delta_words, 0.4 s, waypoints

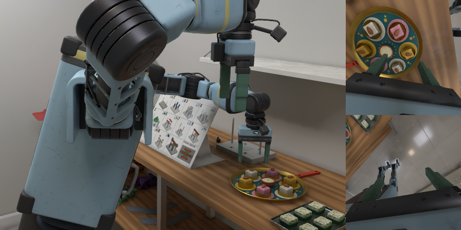R 124 162 755, 0 100 0, 12 0 -99, 110. L 295 491 1261, 1 100 -1, -100 1 9, 80. Base. Camera 603, 0 25 97, 100 -2 0

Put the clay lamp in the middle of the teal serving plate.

R right 0 L left 86 up 36 near 18 ccw 16 tipleft 1 B500500500
